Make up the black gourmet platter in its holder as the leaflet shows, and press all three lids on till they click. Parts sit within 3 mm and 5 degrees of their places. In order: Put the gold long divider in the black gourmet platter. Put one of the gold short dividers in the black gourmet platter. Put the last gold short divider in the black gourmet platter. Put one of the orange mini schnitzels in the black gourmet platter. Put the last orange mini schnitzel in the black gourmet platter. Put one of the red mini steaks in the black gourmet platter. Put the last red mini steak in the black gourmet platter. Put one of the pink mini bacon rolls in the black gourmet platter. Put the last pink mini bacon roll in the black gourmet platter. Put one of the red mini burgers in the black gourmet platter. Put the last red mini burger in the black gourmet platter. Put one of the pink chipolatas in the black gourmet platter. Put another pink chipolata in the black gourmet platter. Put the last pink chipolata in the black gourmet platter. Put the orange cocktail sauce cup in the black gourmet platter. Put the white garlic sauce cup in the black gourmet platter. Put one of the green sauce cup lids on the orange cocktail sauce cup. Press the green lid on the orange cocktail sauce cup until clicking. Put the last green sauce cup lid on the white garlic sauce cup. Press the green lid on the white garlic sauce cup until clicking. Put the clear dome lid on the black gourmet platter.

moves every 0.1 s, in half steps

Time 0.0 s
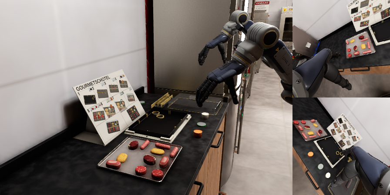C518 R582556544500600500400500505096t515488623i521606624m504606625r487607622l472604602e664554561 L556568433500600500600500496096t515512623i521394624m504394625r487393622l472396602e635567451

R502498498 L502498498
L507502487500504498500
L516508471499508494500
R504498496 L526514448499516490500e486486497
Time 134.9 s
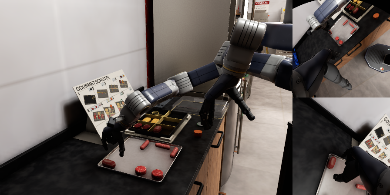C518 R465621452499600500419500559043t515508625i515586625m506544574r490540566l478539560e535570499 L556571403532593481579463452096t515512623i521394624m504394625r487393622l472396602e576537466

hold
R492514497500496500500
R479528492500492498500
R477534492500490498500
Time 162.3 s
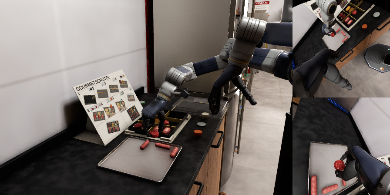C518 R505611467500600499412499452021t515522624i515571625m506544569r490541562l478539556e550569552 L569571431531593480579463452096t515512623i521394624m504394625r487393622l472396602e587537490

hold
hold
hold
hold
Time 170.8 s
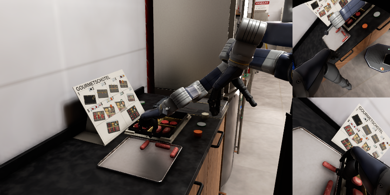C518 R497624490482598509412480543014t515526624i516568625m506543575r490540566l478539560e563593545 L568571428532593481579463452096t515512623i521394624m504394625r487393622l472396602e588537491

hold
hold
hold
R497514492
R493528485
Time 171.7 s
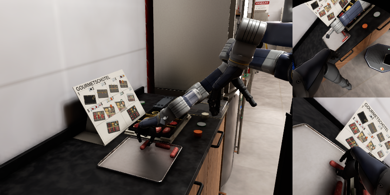C518 R495632487482598509412480544014t515526624i516568625m506543575r490540566l478539560e563595541 L568571428532593481579463452096t515512623i521394624m504394625r487393622l472396602e588537491

R504510500
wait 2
Rt499499501
Rt499498501
hold
Rt499503500i500496500
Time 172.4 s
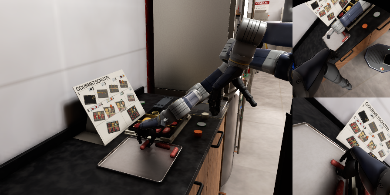C518 R495633487482598509412480544014t516527624i516568625m506543575r490540566l478539560e564595540 L568571428532593481579463452096t515512623i521394624m504394625r487393622l472396602e588537491

Rt499505500
Ri500495500
Rt500505500i500495500
Rt500505500i500495500
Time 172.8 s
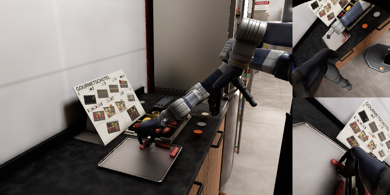C518 R495634487482598509412480544007t515531625i516563626m506543575r490540566l478539560e564595540 L568571428532593481579463452096t515512623i521394624m504394625r487393622l472396602e588537491

Rt500501499i500498499
Rt501505498i501495498m500500499r500501499l500500499
Rt501509497i502490497m500500497r500500497l501500497
Rt501510497i501491497
R502488500m500500497r500500497l501501497e492490503
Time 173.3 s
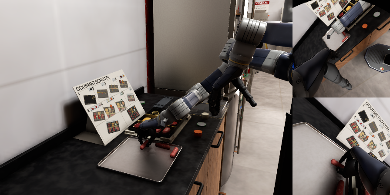C518 R495634487482598509412480544004t515533624i516561625m506543572r490540563l479539557e564595541 L568571429532593481579463452096t515512623i521394624m504394625r487393622l472396602e588537491

R502472500m500500497r500500497l501501497
R502454502m500500497
R508446505m500500497r500500497l500500498
R524458522
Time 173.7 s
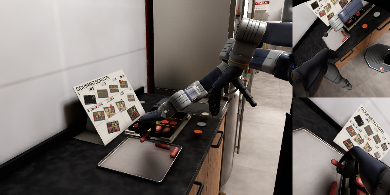C518 R496624488482598509412480543004t515533624i516561625m506544568r490540559l479540554e562593542 L568571428532593481579463452096t515512623i521394624m504394625r487393622l472396602e588537491

R542474541m500500497r500501497l500500498
R561488559e539522557
R572496572m500500497l500501498e554528568
R577500578e568532568
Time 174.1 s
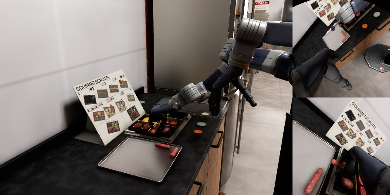C518 R510622502481598509412479543004t515533624i516561625m506544565r490541557l478541552e570597554 L568571429532593481579463452096t515512623i521394624m504394625r487393622l472396602e588537491

R577500580t500509498m500501497r500501499e578528568
R572500584e586520569
R564500589502500500500e592510570
R550500594r499502499l500501499e593496574
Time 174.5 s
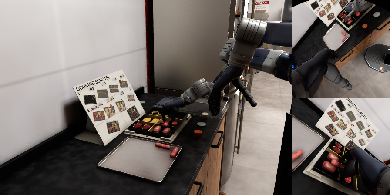C518 R523622518481598509412479543005t515533624i516561625m506545563r490542556l478541551e590602569 L568571429532593481579463452096t515512623i521394624m504394625r487393622l472396602e588537491

R539500599e593480576
R527500604e593466576
R521500607e592454570
R517498605
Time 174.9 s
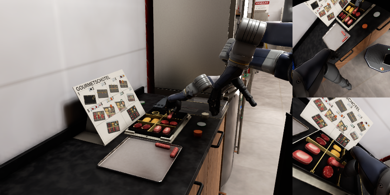C518 R530622542481598509412479543005t515533624i515561625m506545563r490543556l478542551e611595585 L568571429532593481579463452096t515512623i521394624m504394625r487393622l472396602e588537491

R512498597
R509500580
R509502561e550464522
R505510538e528470518
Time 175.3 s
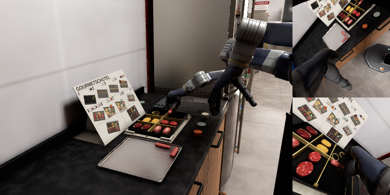C518 R532623561481598509412479543005t515533624i515561625m506545563r490543556l478542551e627586593 L568571429532593481579463452096t515512623i521394624m504394625r487393622l472396602e588537491

R504516518e513480511
R503512506
hold
hold
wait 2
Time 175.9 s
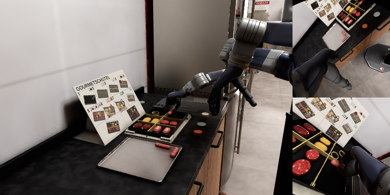C518 R532625563481598509412479543005t515533624i515561625m506545563r490543556l478542551e629583594 L568571429532593481579463452096t515512623i521394624m504394625r487393622l472396602e588537491

hold
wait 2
R500504496500502500500
R500510496500506500500
R500518496e492506499
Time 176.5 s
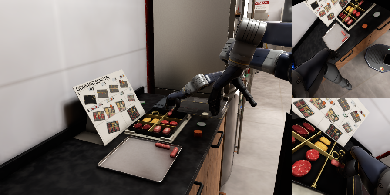C518 R532627562482598510413479546005t515533624i515561625m506545563r490543556l478542551e628585593 L568571429532593481579463452096t515512623i521394624m504394625r487393622l472396602e588537491

R502522498e492494505
R502520498e495490508
R502516498e493490507
R504510500e496494504
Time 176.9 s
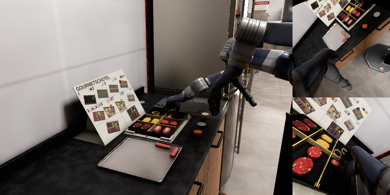C518 R532631562482598510413479546005t515533624i515561625m506545563r490543556l478542551e626583594 L568571429532593481579463452096t515512623i521394624m504394625r487393622l472396602e588537491

Re498498500
R502498498
hold
hold
hold
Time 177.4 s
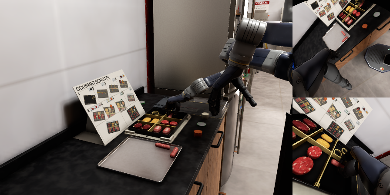C518 R532632562482598510413479546005t515533624i515561625m506545563r490543556l478542551e626583594 L568571429532593481579463452096t515512623i521394624m504394625r487393622l472396602e588537491

Rt501505499i501496499
Rt501500500i500499500
Rt500499500i500501500
Rt500497500i500503500
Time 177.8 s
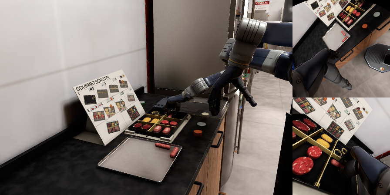C518 R532632562482598510413479546007t515532624i515562625m506545563r490543556l478542551e626583594 L568571429532593481579463452096t515512623i521394624m504394625r487393622l472396602e588537491

hold
hold
hold
hold
R502492498t500498500i499502500
